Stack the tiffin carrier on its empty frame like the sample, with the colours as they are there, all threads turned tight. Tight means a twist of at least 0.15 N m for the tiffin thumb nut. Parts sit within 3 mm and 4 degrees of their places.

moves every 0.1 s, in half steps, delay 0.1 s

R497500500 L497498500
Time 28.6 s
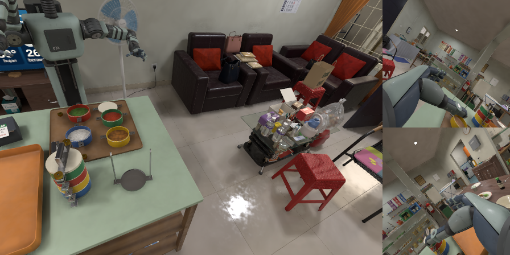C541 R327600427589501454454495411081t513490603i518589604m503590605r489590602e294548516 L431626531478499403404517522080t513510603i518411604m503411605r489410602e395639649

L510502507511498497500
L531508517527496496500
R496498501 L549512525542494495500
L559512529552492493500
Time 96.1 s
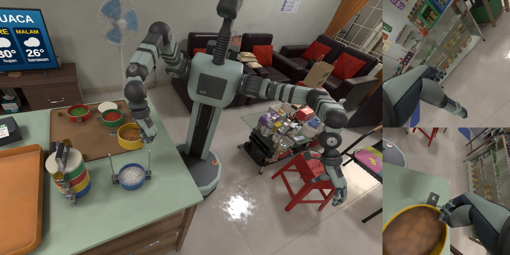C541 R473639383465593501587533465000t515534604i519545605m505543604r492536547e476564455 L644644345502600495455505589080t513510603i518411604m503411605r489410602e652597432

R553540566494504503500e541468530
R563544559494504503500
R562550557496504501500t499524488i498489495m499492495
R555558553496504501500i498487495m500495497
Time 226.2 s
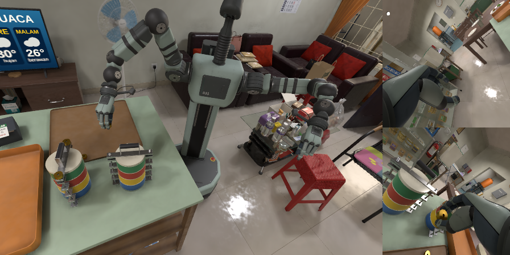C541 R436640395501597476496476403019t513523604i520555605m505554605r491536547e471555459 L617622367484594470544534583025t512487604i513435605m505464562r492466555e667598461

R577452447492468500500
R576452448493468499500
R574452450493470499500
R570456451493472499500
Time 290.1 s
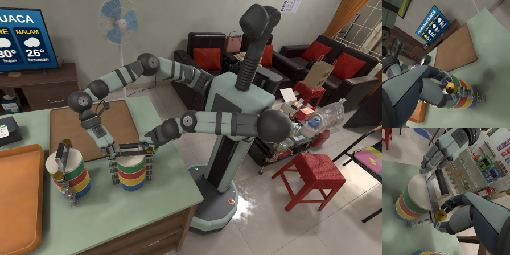C541 R443646368500600501577500436029t513518605i520560605m505560605r492534554e467590439 L479648377500600500587500450029t513481604i520439606m505439606r491466553e566576348

Rt500505500i500497500m500497500r500500501 Lt500497500i500504500m500504500
R506500500499500501500i500495500m500495500 L503500500499498501500t500495500i500506500m500506500
Rt500505500m500495500
Rt500507498m500497499 Lt500493499i499504499m500504499
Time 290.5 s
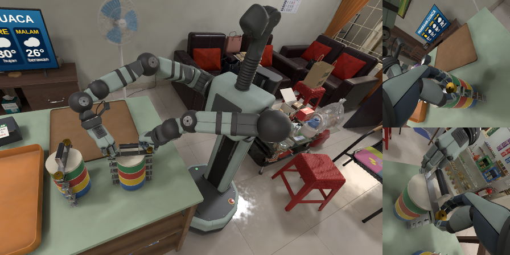C541 R443647367500600500577500436023t512521605i520557605m505557605r492534555e467590439 L479648376500600500587500450022t513478604i520444606m505443606r491466555e566576348

Rt501514496i499495499m500496498r500500498 L503498500501502501500t501487496i499506498m500505497r500500497
Rt501507498i499499499m500499499 Lt501491498i499504499m500503498
R504498501500510500500i499498499r500500497 L503498500500510500500t501491498i499505499m500504499
R504498501500532500500t501506498m500498499 L501498501500530500500t501491498r500500498
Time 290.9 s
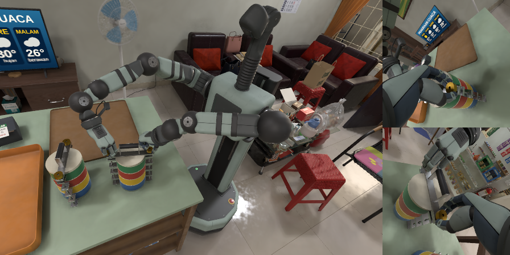C541 R443647368500600500576500435020t512523604i520556605m505556605r492534554e467590439 L479648376500600500586501449019t513477604i520445605m505445605r491466553e566576348

R506498500500558500500t502510497i500496499m500496499r500500498 L504498501499558501500r500500498
R506498500499582501500t502512497r500500498 L504498501499582501500t500492498m500502499r500500498
R506498500499598501500t502514496i500495498m499495498r500500498e505456557 L503500500500596500500t499493498i500504499r500500498
R506498500500602500500t502515496i499495499r500500498 L504500499500600500500t499495499i500503499m500501499r500499498
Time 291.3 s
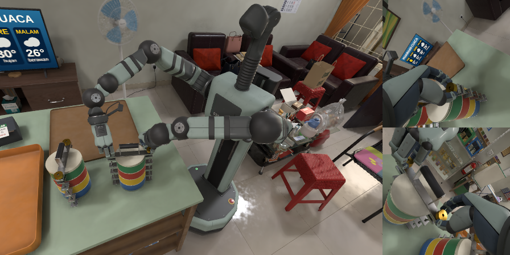C541 R443647368500600500535500406019t512524604i520555605m505555605r492534551e467581449 L479648376500600500551500414019t513477604i519445605m505446605r491466550e561579349

R506496500500590500500r500500498 L504500499500588500500t499496499m500501500
R504496499501568501500t503513496r500501498 L507500499500568500500i500503499r500499500
R506498497501544501500r500501498 L507498499500542500500t499495499
Rt503511496 L504498499500518500500m500502499
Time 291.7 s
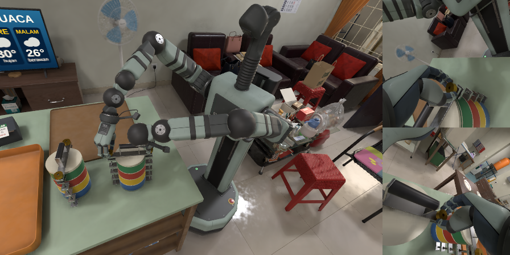C541 R443647368500600500475500403018t512525604i520556605m505556604r492534549e470574455 L479648376499600501493500400019t513477604i520444605m505445605r491465549e548586358

R504496499499504501500t503511497r500501499
L506500500
Rm500496499r500501499
Li499504499m500503499
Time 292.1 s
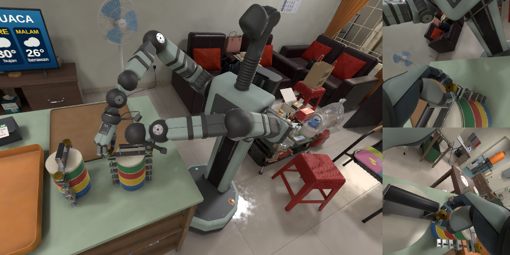C541 R443647368500600499470499405019t512524604i520556605m504555604r492536547e471573455 L479648376500600501489501401019t512476604i520444605m505445605r491465549e547587359

Rt501506498i500498499m500498499 Lt500497500i500502500m500501500
R504498499500502500500t500501500i500501500m500500499r500500501 Lt501500500i501500500m500500501
R504498499500490500500t500499500m500501500 L504498499500490500500t500501500i500499500m500499500
R504498499500468500500i500501500 L504498499500470500500i500499500
R503498500501442499500t501500500i500501500m500501500 L504500501500444500500t500501500i500499500m500499500
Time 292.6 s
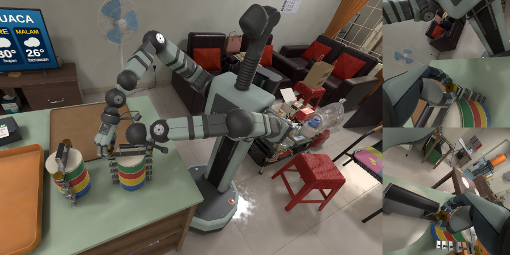C541 R443646367500600499477499403022t511522604i520556605m504556604r492536548e471573455 L479648376500600500495500400022t512478604i521443605m505444606r491465549e547587359

R501498501501418499500t501500500i500502500m500502500 L504500501500418500500t500501500i500498500m500499500
R501498501500402500500t500498500i500502500m500503500 L503498500500404500500t500504500i500497500m500497500e563474453
R501500501499398501500m500502500 L503496500500400500500t500503500i500497500
R501500501500410500500t499498499m500501500 L501496501501412501500
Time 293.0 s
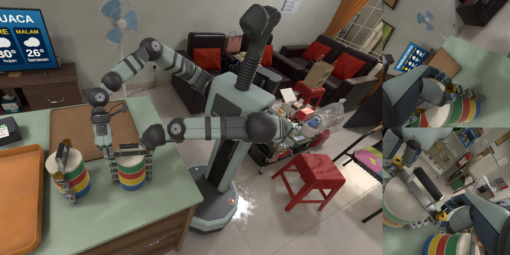C541 R443646367500600500549500413026t512520604i520559605m504559604r492536548e467582448 L479648376500600500564500423027t512481605i521440605m505441605r491465549e562579348

R503500503500432500500t499500499m500499500 L501498501501434501500m500499500r500501503
R503498503500456500500t500499500i500501500m500500501r500498503 L500498500500458500500t501501500r500501504
Rm501501501r500499504 L501498501499482501500i499500500r500501504
Rt501499501r500499505 Lr500500503
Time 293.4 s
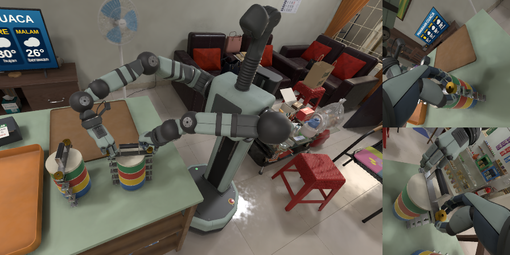C541 R443646367500600500576500435027t512519604i520559605m505559605r492535549e467589440 L479648376500600500586500449029t512482604i521439605m505440605r491466552e566576347

Ri500501500r500499505 Lr500500502
R504498501500500500500m500501500
Lr500500501
Rt500504500i500498500m500496500r500500501 Lt500496500i500504500m500504500
R501500501501500499500t500505500i500496500m500495500 L504498501501498499500t500495500i500505500m500505500
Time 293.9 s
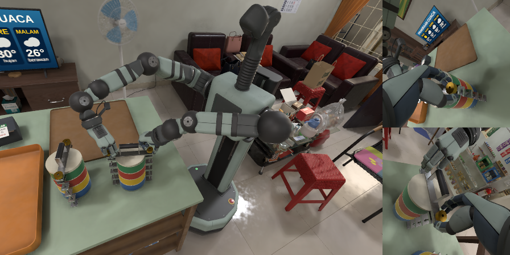C541 R443646368500600500577500436029t513519605i520560605m505560605r492534555e467590440 L479648376499600500586500449029t513482604i520439605m505440606r491466555e566576348

Lt500495500i500505500
R504498501i500496500 Lt500493499i500504499m500504499
Rt500505499i500499500m500497499 Lt501487496i499506498m500506497r500500497
Rt501513496i499496499m500494497r500500498 Lm500507497
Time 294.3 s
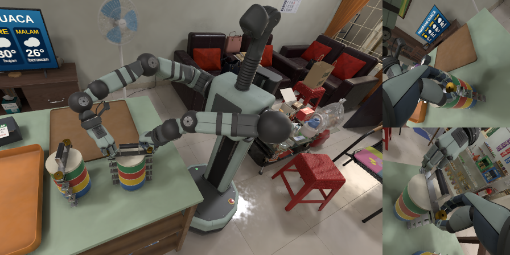C541 R443647368501600500577500436021t513522605i520556605m505556606r492534555e467590439 L479648377500600501587500450020t513477604i520444605m505444606r491466555e566576348

R504498501500510500500t502518494i499494498m500492496 L503498500500512500500t501489497i499506499
R504498501500530500500t501515495i499495498m500493497r500500497 L503498500500532500500r500500498
R504498501500558503500t501514496i499494499m499492498 L503498500500556500500r500500498
R506498500500584503500r500500498 L503498500500580500500t499490497m499505498r500500498
